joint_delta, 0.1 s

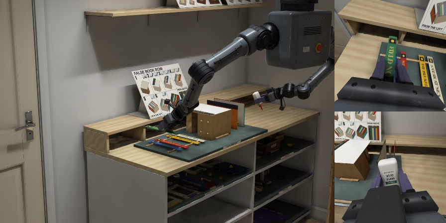R joints 22 60 -92 117 52 -25 32, 422 -209 208, 89 26 -37, 34 -93 16, 43. L joints 15 68 -62 96 12 -31 -99, 501 455 137, 76 13 -64, 17 -99 0, 30. Torso joints 699. Base. Camera -1673 2153 911, 76 -60 -24, -62 -78 0

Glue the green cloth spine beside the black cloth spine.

R500500500500500500500496 L518510515577470424500497 B500500500
